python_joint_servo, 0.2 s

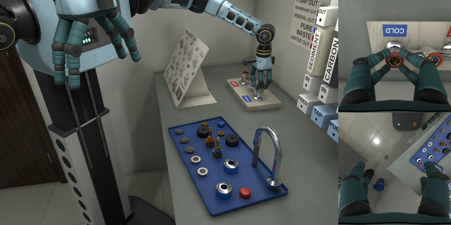R joints -21 134 46 119 -47 83 143, 366 -187 445, 0 0 -100, 0 100 0, 112, tips 19 -66 131, 19 66 131, -19 66 131, -19 -66 131. L joints 39 81 -66 70 -87 63 121, 378 593 91, 0 0 -100, -70 71 0, 16, tips 18 16 130, 19 -16 130, -19 -17 130, -19 17 130. Torso joints 829. Base. Camera 717 -435 586, -56 66 -51, 79 61 -7
right.servo_j([-0.374, 2.341, 0.812, 2.084, -0.818, 1.454, 2.494])
right.gripper.move(0.112)
right.move_thumb(0.019, -0.066, 0.131)
right.move_index(0.019, 0.066, 0.131)
right.move_middle(-0.019, 0.066, 0.131)
right.move_ring(-0.019, -0.066, 0.131)
left.servo_j([0.672, 1.418, -1.146, 1.226, -1.527, 1.093, 2.116])
left.gripper.move(0.016)
left.move_thumb(0.018, 0.016, 0.130)
left.move_index(0.019, -0.016, 0.130)
left.move_middle(-0.019, -0.017, 0.130)
left.move_ring(-0.019, 0.017, 0.130)
torso.move(0.829)
base.move(0.000, 0.000, 0.000)

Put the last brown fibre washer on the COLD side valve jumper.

right.servo_j([-0.375, 2.342, 0.812, 2.083, -0.818, 1.454, 2.494])
left.servo_j([0.673, 1.416, -1.145, 1.224, -1.527, 1.094, 2.114])
left.gripper.move(0.002)
left.move_thumb(0.018, 0.015, 0.130)
left.move_index(0.019, -0.014, 0.130)
left.move_middle(-0.019, -0.015, 0.130)
left.move_ring(-0.019, 0.015, 0.130)
